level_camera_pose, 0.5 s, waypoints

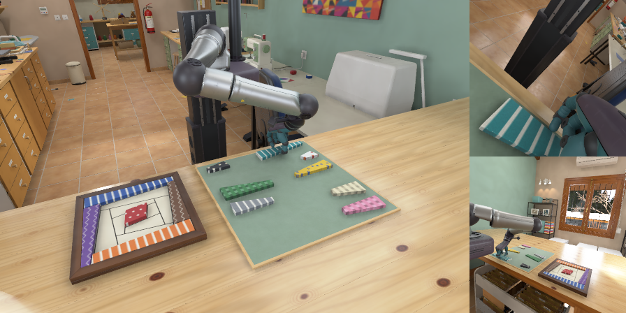R 139 522 907, 0 100 1, -47 0 88, 19, tips 17 22 107, 17 70 108, 6 43 65, -10 40 58, -21 41 53. Base. Camera 536, -2 51 86, 100 3 0
R535631477500600501453500588019t500500500i500500500m500500500r500500500l500500500 B500500500

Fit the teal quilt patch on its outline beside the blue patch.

R521618469500600500493500600004t500503498i501494498m500501498r500501498l500501498
